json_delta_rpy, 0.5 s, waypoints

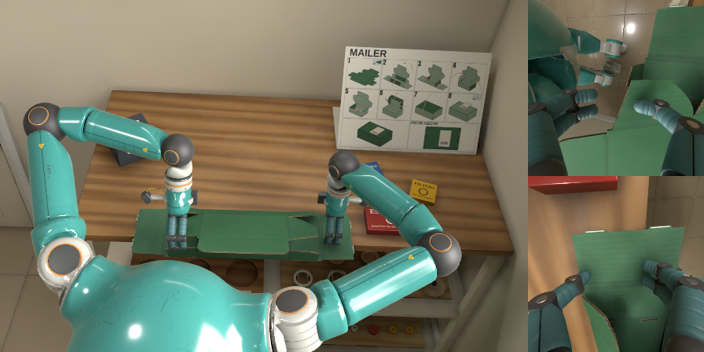R 499 -268 18, -1 1 -100, -98 -21 0, 70, tips 0 -44 144, 12 43 145, -12 43 145. L 297 69 115, -30 -7 -95, 93 20 -31, 45, tips 0 31 129, 12 -31 131, -12 -31 131. Base. Camera -461 -253 1234, 66 12 -74, 22 -97 4

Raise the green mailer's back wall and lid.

{"right": {"position": {"x": 0.1, "y": -1.1, "z": -15.1}, "rotation": {"roll": 0.3, "pitch": -0.6, "yaw": -0.4}, "grip": 0.44, "thumb": {"thumb_x": 0.0, "thumb_y": 1.8, "thumb_z": 0.2}, "index": {"index_x": 0.0, "index_y": -0.6, "index_z": 1.9}, "middle": {"middle_x": 0.0, "middle_y": -5.9, "middle_z": 0.5}}, "left": {"position": {"x": 67.4, "y": 13.3, "z": 47.3}, "rotation": {"roll": 1.5, "pitch": -5.9, "yaw": -0.1}, "grip": 0.37, "thumb": {"thumb_x": 0.0, "thumb_y": 0.4, "thumb_z": 0.4}, "index": {"index_x": 0.0, "index_y": -0.1, "index_z": 0.0}, "middle": {"middle_x": 0.0, "middle_y": -0.3, "middle_z": 0.0}}}
